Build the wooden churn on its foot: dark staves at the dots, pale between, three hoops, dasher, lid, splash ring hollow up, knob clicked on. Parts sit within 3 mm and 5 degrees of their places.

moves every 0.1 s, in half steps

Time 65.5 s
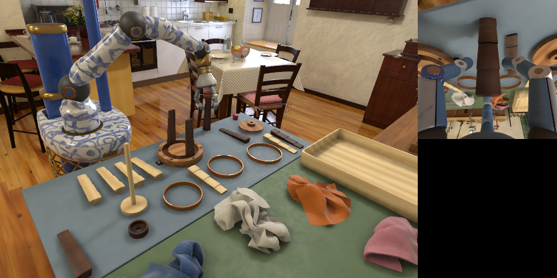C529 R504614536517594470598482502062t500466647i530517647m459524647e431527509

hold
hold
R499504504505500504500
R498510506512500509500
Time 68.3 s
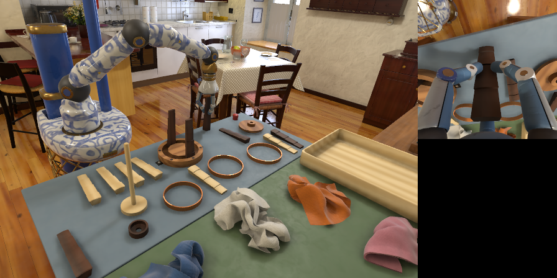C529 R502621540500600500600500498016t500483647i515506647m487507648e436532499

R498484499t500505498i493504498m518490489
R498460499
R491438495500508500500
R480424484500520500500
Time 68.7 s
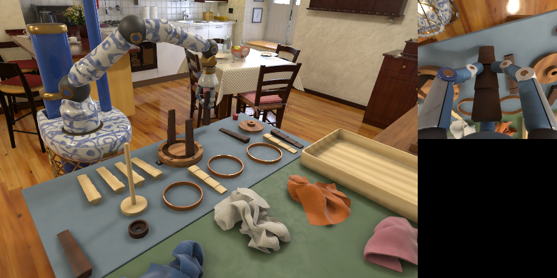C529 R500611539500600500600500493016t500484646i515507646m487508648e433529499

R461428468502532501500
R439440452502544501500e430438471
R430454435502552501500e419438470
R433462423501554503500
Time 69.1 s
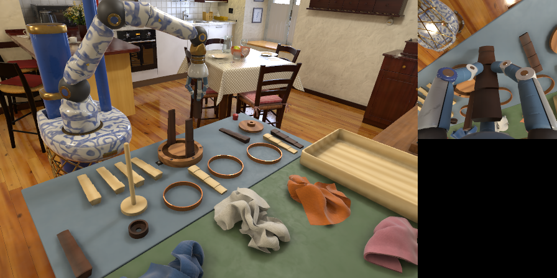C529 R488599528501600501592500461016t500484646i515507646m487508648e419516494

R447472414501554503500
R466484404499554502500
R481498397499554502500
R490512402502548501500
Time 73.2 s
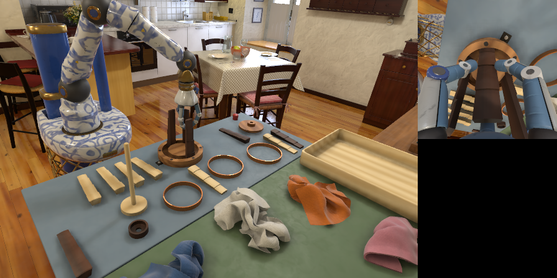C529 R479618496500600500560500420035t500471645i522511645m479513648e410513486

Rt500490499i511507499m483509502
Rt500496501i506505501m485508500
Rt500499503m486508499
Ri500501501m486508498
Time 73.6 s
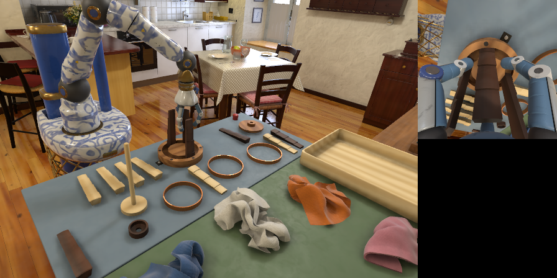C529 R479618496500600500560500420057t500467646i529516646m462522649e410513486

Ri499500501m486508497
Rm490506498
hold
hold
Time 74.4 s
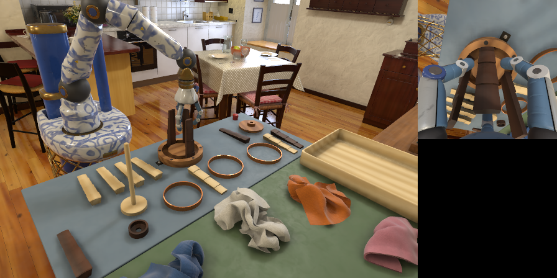C529 R479614496500600500560500420065t500468647i528516647m450529647e409512486

R498420499
R498408495500502500500
R482416474500512500500
R461438449499524502500
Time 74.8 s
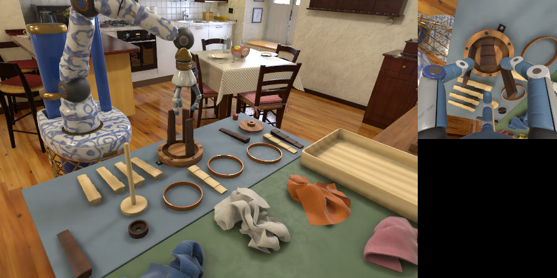C529 R477597492501600499555499417065t500468647i528516647m450529647e401508489

R446468426499534502500
R440490415499538502500
R438498410499540502500
R436500410499542502500
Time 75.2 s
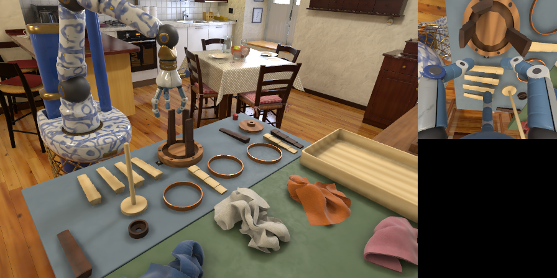C529 R464594474500600499530500404065t500468647i528516647m450529647e390504491

R435500411499542502500
R437500412499540502500
R438500410499540502500
R438500410499540502500
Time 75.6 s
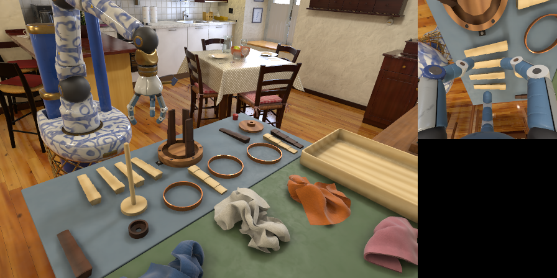C529 R450594455499600500499500400065t500468647i528516647m450529647e384503491

R436500410497542503500
R435500411497542503500
R437500412499540502500
R438498410499540502500
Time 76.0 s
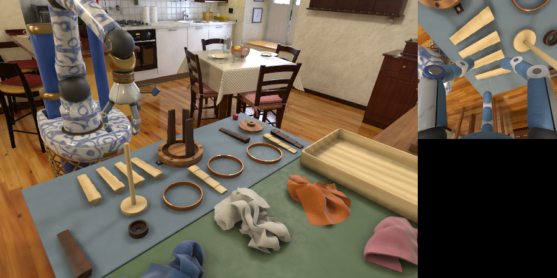C529 R437594435498600500469500405065t500468647i528516647m450529647e382503489

R438498410499540502500
R437500412499540502500
R439506411497542501500
R443514408497544501500e502514449
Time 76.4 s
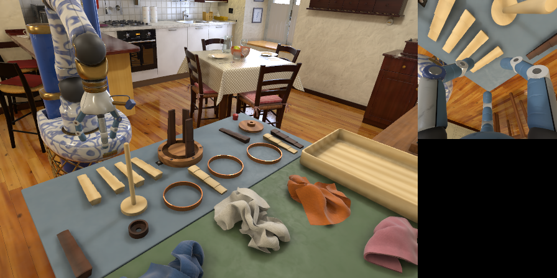C529 R423595416497600501441499419065t500468647i528516647m450529647e382504481

R449524408499542502500
R453536408499542502500
R465550412499542502500
R472560415499542502500
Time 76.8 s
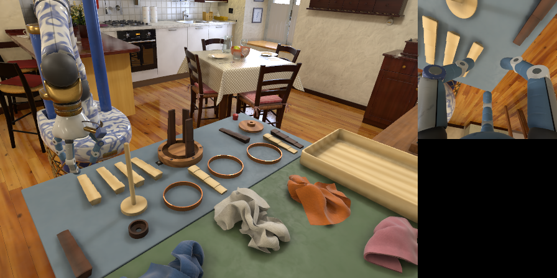C529 R414604397496600503418499442065t500468647i528516647m450529647e385510466

R476566416497542501500
R480568418497542501500
R482570418498540499500
R483572421498538499500
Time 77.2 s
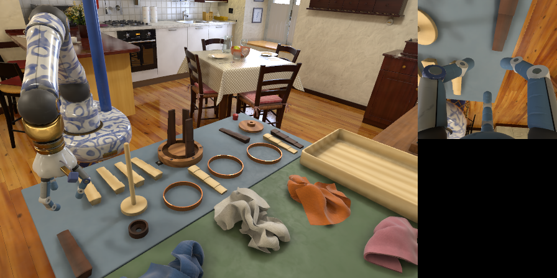C529 R409619379497600504405498470065t500468647i528516647m450529647e389521450

R486578439497530501500
R491580460497520501500
R499568480498510499500
R501552492
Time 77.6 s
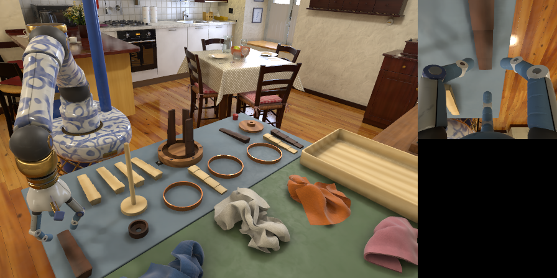C529 R407634371497600504401498483065t500468647i528516647m450529647e391533439

R502528501
hold
hold
hold
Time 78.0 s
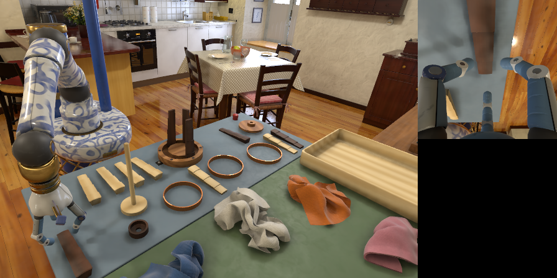C529 R407636371497600504402498483065t500468647i528516647m450529647e391534438

R506514500500498500500
R511528500500494500500
R509532499
R504526500
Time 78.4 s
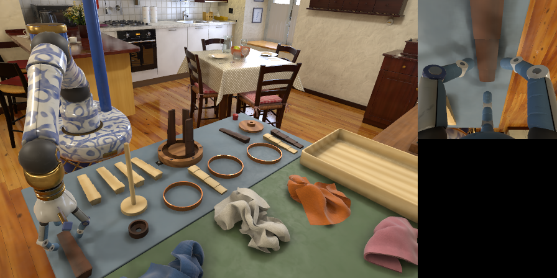C529 R409642371497600504402498480065t500468647i528516647m450529647e393536437

R500514500
R500504500
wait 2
Rt500508500i493496500
hold
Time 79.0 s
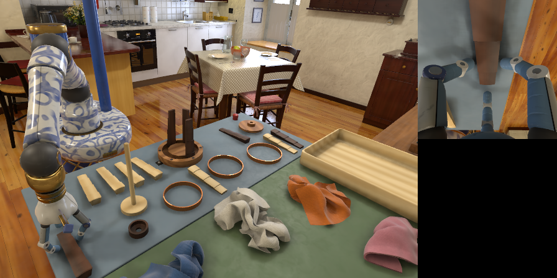C529 R409643371497600504402498480064t500469647i527515647m450529647e393537436

Rt500506500i494497500
hold
Rt500503500i496498500
Rt500504499i495496499
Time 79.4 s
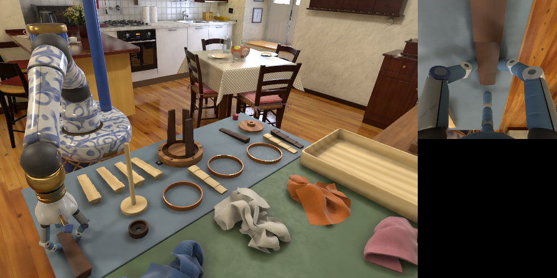C529 R409643371497600504402498480057t500474647i523514647m450529647e393537436

Rt500505499i494495498
Rt500505498i494494497
Ri494493496
hold
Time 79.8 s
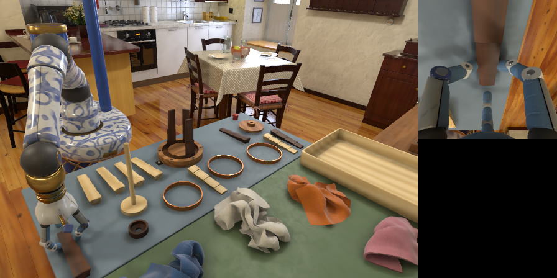C529 R409643371497600504402498480056t500475647i521513647m450529647e393537436

hold
hold
R497488501498500499500
R497474503497500497500
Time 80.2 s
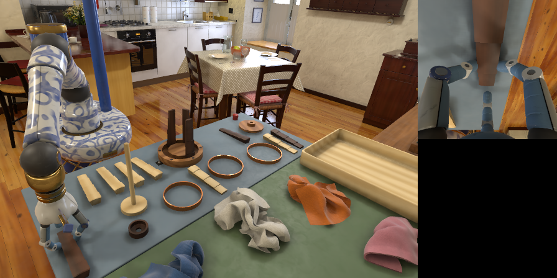C529 R409642371497600503402498480055t500475647i521513646m450529647e393536437

R496462505494500493500e478466519
R495458507488500491500
R495454507485500488500
R497454503482500485500
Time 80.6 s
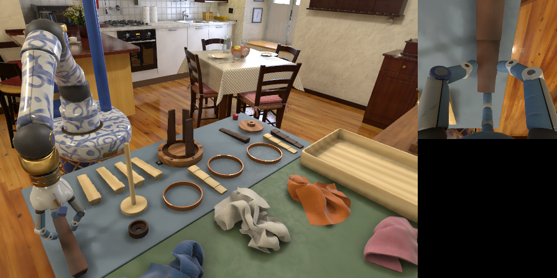C529 R408634372503600495402502480055t500475647i520513646m450529647e388528442

R501456498481500482500
R507460494481500482500
R511464487484500485500
R515470484489500489500
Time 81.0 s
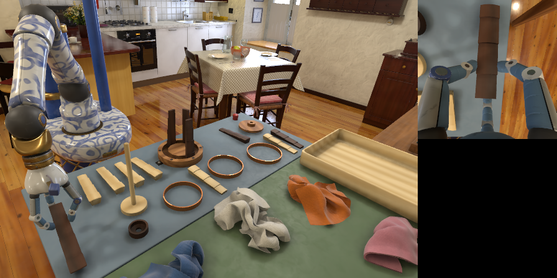C529 R410625371515597482403512479055t500475647i520513646m450529647e382520449

R519472479497500497500
R522476476507500505500
R523478472515500512500
R523480472518500515500
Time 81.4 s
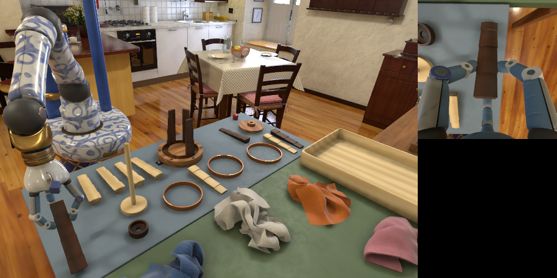C529 R414620366515598484403511479054t500475647i520512646m450529647e385523446

R522482474519500518500
R519486477521500519500
R518488481519500518500
R515490482516500515500
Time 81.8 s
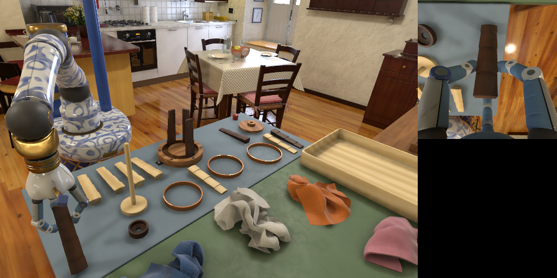C529 R418616361500600500402500480054t500475647i520512646m450529647e393536437

R511490489515500512500
R503490497513500511500
R491490512513500511500
R481492523513500511500
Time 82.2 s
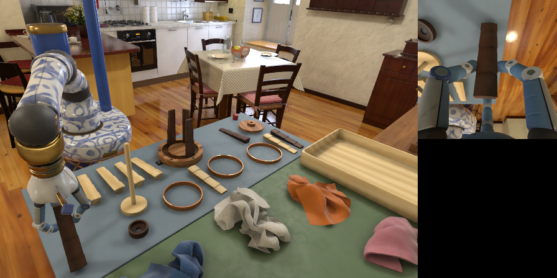C529 R419614361491599510402493480054t500475647i520512646m450529647e397547431

R471494532513500511500
R467496537513500511500
R470498534513500511500
R478502526513500511500
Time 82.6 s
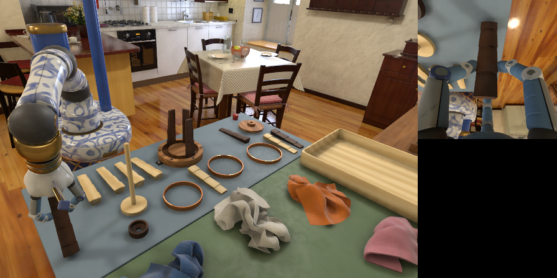C529 R412613368483597520403487479054t500475647i520512646m450529647e397544433

R493504508513500511500
R504506495513500511500
hold
hold
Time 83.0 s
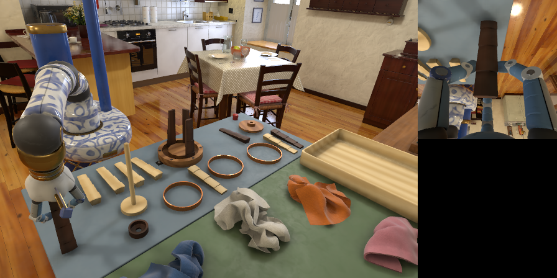C529 R411614369476593527404482478053t500476646i519512645m450529647e399553429

hold
hold
R496500500500500496500
R490498503498500493500
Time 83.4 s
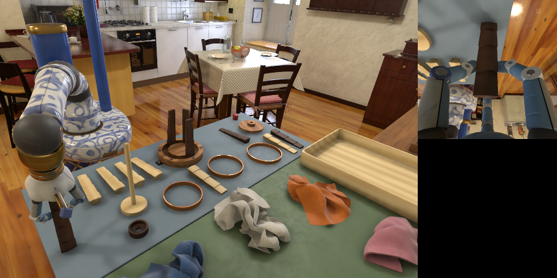C529 R411614369477594527404483478053t500476646i519512645m450529647e398552429

R489500502498500493500
R493502502498500493500
R496502500
hold
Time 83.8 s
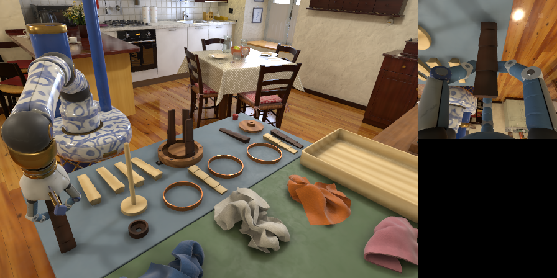C529 R409615369482595526403487478053t500476646i519512645m450529647e396548430

hold
Rt500489500i510506500m509494500
Rt500481499i511506499
Rt500482498i510506498
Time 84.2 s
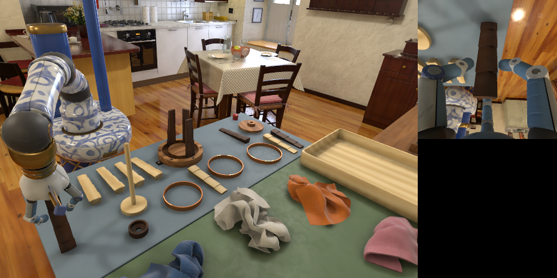C529 R409615369482595526403487478062t500463646i527516645m457524647e396548430

Rt500493500i508505500m504498500
Rt500504501i503501502
Rt500507502i500500503
Rt500506501
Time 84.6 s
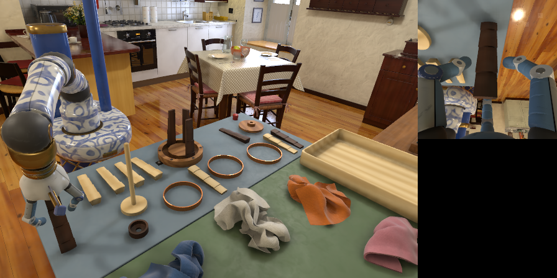C529 R409615369482595526403487478063t500464647i531518646m459523647e396548430

Rt500503500
Ri499499500
hold
hold
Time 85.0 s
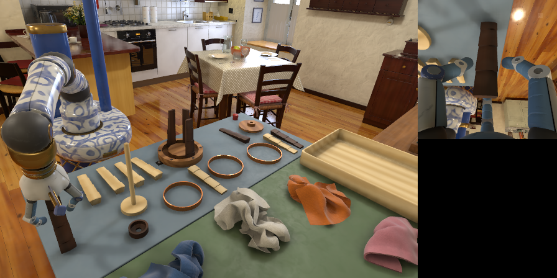C529 R409615369482595526403487478061t500466647i530517647m459523647e396548430

R503504499495500496500
R503508497488502493500
R504512495481502489500
R507516492476502485500
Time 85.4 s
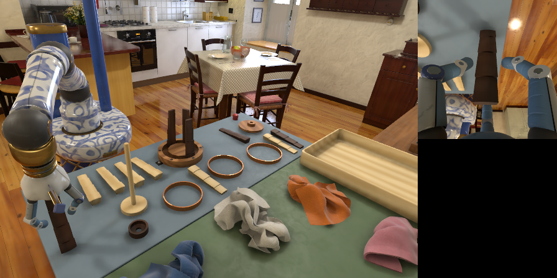C529 R410617368488598516402491480061t500466647i530517647m459523647e395542434

R509516493475502482500
R507514494478500483500
R504512495483500487500
R503508497488502491500
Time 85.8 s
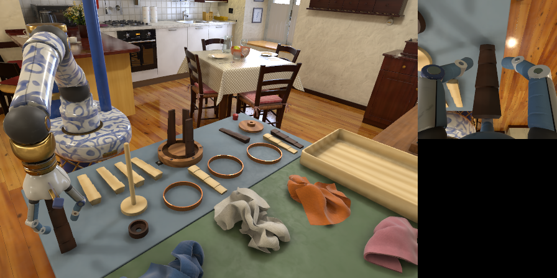C529 R412620367498600503402498481061t500466647i530517647m459523647e392532439

R501504496493502495500
R501500498496500499500
R500500500
hold
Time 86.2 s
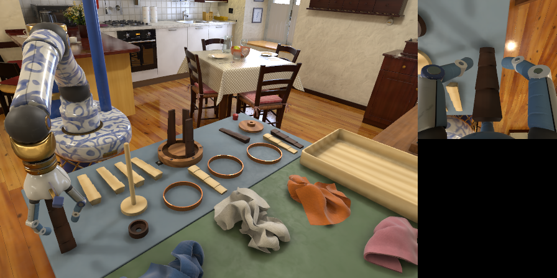C529 R412621366500600500402500482061t500466647i530517647m459523647e391531440

Rt500508500i493496500m506496500
Rt500517500i489494501m512493502
Rt500517500i489494501m510494503
Ri488493500m511494502
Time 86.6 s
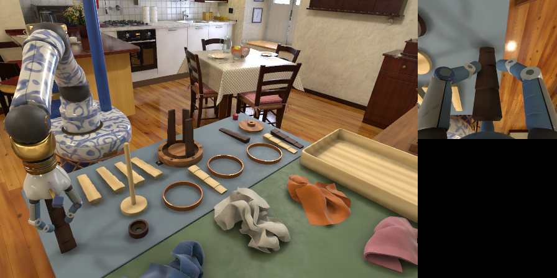C529 R412621366500600500402500482036t500482647i520512648m469518649e391531440

Ri492495499m513493500
Rm515492498
Rm515492497
Rm510494498
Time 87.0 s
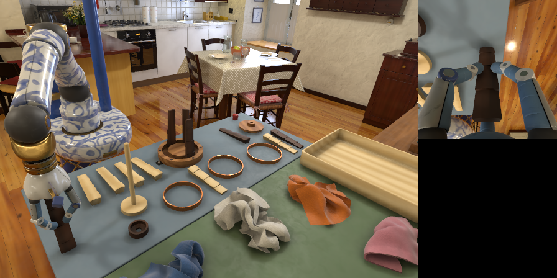C529 R412621366500600500402500482018t500484647i514508647m484510648e391531440

hold
Rt500501500i498501500m508495498
Rt500502499i497501499m511493495
Rt500503499i496502498m513491493
Rt500504499i495502498m515490492
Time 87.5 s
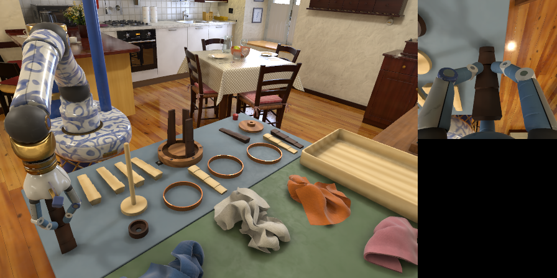C529 R412621366500600500402500482016t500484647i515507647m486508648e391531440

R500498500t500505499i494503498m516489490
R500478500t500505498i492503498
R499456502500498500500
R503444520500480500500e485472522
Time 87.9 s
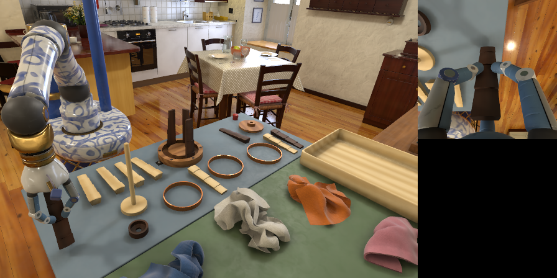C529 R412615367500600500402500480016t500484647i514508647m486508648e391529442

R508442541500458500500
R513454563500438500500
R517472575500426500500
R517480581502420501500
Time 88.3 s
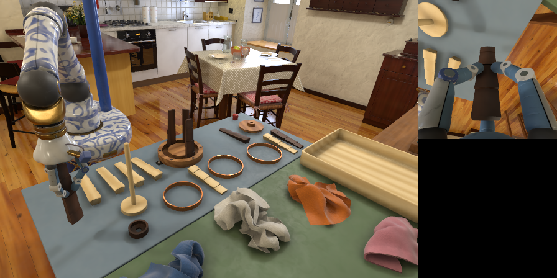C529 R415606380500600499422500437016t500484647i514508647m486508648e387519452

R516480583502418501500
R517482581502418501500
R517482579502418501500
R518482582502418501500
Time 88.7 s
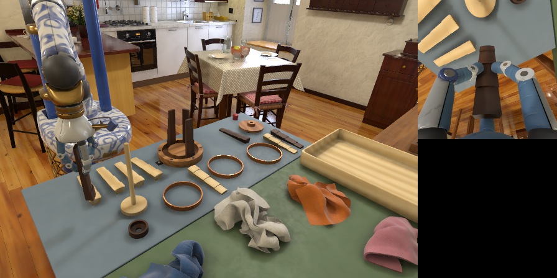C529 R418603396500600499466499406016t500484647i514508647m486507648e383511464

R517482581502418501500
R517482581502418501500
R517482579503418499500
R519484580503420499500
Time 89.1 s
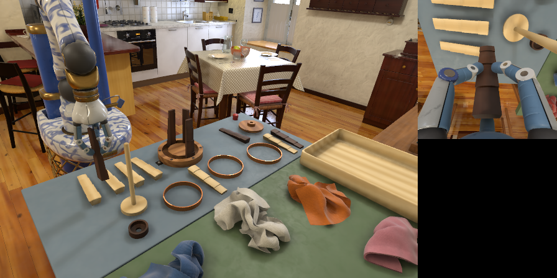C529 R422599415501600500533499406016t500484647i514508647m486507648e380505476

R522484579502420501500
R526486578502418501500
R531492576502418501500
R536496574502420501500
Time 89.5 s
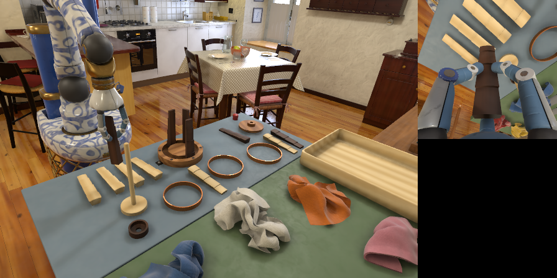C529 R428596432500600500581500442016t500484647i514508647m486507648e378502488

R540498570502420501500
R542498571502420501500
R543498572502420501500
R543500572502420501500
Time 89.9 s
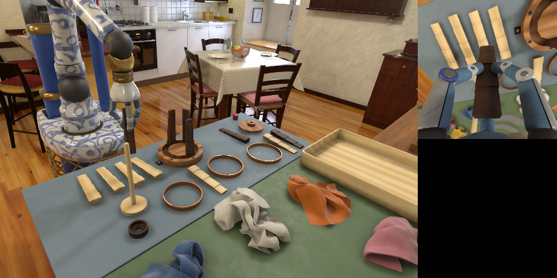C529 R437596447499600501600501498016t500484647i514508647m486507648e378502493

R542500571502418501500
R543500572502418501500
R543498572500418500500
R543500572500418500500
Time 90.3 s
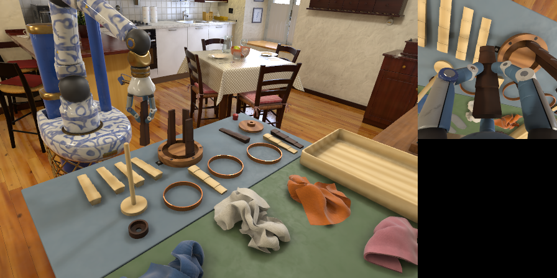C529 R446596463498600500583501556016t500484647i514508647m486507648e379501496

R543500574502420501500
R542508569502422501500
R539520562503428499500
R527542542503452499500
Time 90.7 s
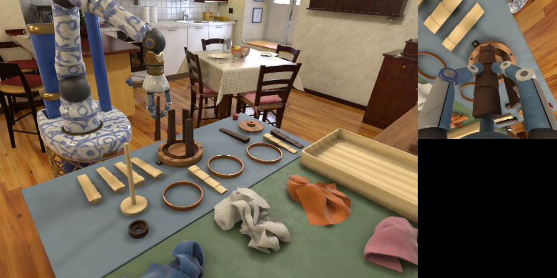C529 R455599477498600500541501591016t500484647i514508647m486507648e383502494

R515560518500480500500e526510459
R507562505500494500500
R502548501
R500526500
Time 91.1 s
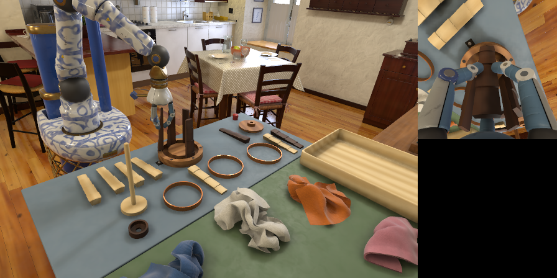C529 R456610479498600500536501593016t500484647i514508647m486507648e388504486

R500508500
hold
hold
R500498500501500498500
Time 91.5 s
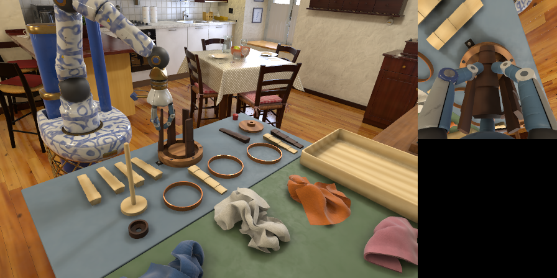C529 R456611479498600500536501593016t500484647i514508647m486507648e389505485

R502500501500500494500
R504502500500500487500
R504504501501498485500
R500504500503500486500
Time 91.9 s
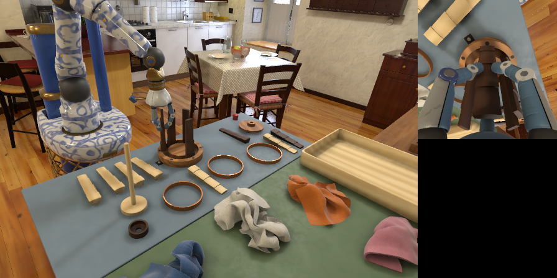C529 R457612479507600501536497593016t500484647i514508647m486507648e386504488

R498504499502500488500
R497502497502500490500
R498502499
R498504499
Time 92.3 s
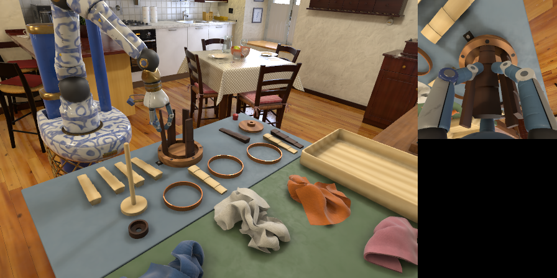C529 R457613479512599502536494593016t500484647i514508647m486507648e384503490

R497502501
R496500500
R496500499
R498502499
